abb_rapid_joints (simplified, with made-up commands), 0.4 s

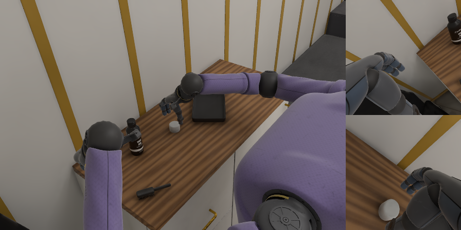R joints 85 11 -67 81 37 -94 67, 638 -54 67, -1 0 -100, 98 -18 -1, 68, tips 17 -1 105, 26 82 107, 7 82 107. L joints 110 72 -70 113 81 -88 41, 503 361 225, 0 0 -100, -100 0 0, 83, tips 17 11 104, 26 -92 107, 7 -92 107. Torso joints 266. Camera -34 627 822, 55 -56 -62, -75 -65 -8
T_ROB_R: MoveAbsJ [85.1,11.4,-66.8,80.5,36.7,-94.3,67.4], v10, fine, tool0;
T_ROB_R: g_MoveTo 67.6;
T_ROB_R: Set_thumb [16.7,-1.2,105.3];
T_ROB_R: Set_index [26.3,82.0,106.6];
T_ROB_R: Set_middle [7.2,82.0,106.6];
T_ROB_L: MoveAbsJ [110.4,71.6,-70.2,113.4,80.5,-88.5,40.6], v10, fine, tool0;
T_ROB_L: g_MoveTo 82.6;
T_ROB_L: Set_thumb [16.8,10.8,104.2];
T_ROB_L: Set_index [26.3,-91.8,106.5];
T_ROB_L: Set_middle [7.2,-91.8,106.5];
Set_torso [266.1];

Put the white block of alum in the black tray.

T_ROB_R: MoveAbsJ [84.4,11.4,-67.1,80.4,36.1,-93.8,67.7], v10, fine, tool0;
T_ROB_R: g_MoveTo 57.9;
T_ROB_R: Set_thumb [16.7,4.7,105.3];
T_ROB_R: Set_index [26.3,77.0,106.6];
T_ROB_R: Set_middle [7.2,77.0,106.6];
T_ROB_L: MoveAbsJ [110.4,71.4,-70.2,113.4,80.5,-88.6,40.7], v10, fine, tool0;
